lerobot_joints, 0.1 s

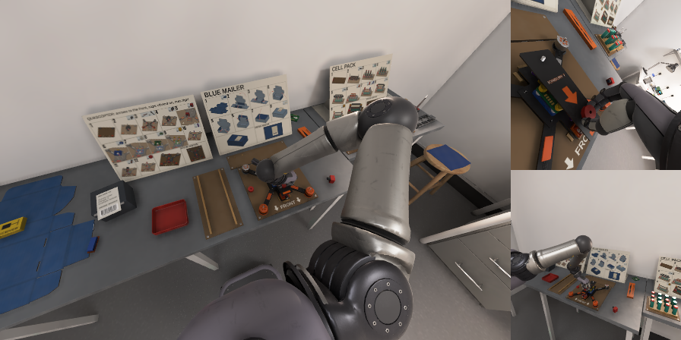R joints 119 45 28 122 70 79 -21, 393 -265 73, 0 0 -100, 10 -99 0, 18, tips 12 22 104, 20 53 105, 6 51 105, -8 35 47. Torso joints 814. Base. Head -22 55. Camera 117 -29 666, 53 -21 -82, -38 -93 0
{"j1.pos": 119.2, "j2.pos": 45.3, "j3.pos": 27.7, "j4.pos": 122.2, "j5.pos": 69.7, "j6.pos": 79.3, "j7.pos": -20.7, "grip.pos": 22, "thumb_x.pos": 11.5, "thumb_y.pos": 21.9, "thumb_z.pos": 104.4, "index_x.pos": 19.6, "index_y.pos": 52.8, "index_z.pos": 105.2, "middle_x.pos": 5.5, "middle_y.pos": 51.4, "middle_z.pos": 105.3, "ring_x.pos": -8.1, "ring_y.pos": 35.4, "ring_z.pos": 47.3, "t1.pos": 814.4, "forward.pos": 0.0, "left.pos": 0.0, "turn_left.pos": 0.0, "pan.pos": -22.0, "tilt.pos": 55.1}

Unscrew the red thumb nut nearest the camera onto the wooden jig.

{"j1.pos": 130.4, "j2.pos": 52.2, "j3.pos": 12.2, "j4.pos": 133.3, "j5.pos": 39.5, "j6.pos": 64.8, "j7.pos": -43.7, "grip.pos": 3, "thumb_x.pos": 12.4, "thumb_y.pos": 34.4, "thumb_z.pos": 101.3, "index_x.pos": 18.6, "index_y.pos": 45.9, "index_z.pos": 103.1, "middle_x.pos": 5.2, "middle_y.pos": 45.2, "middle_z.pos": 102.7, "ring_x.pos": -8.1, "ring_y.pos": 34.7, "ring_z.pos": 47.9, "t1.pos": 813.6, "forward.pos": 0.1, "left.pos": 0.2, "turn_left.pos": 0.0, "pan.pos": -22.0, "tilt.pos": 55.1}
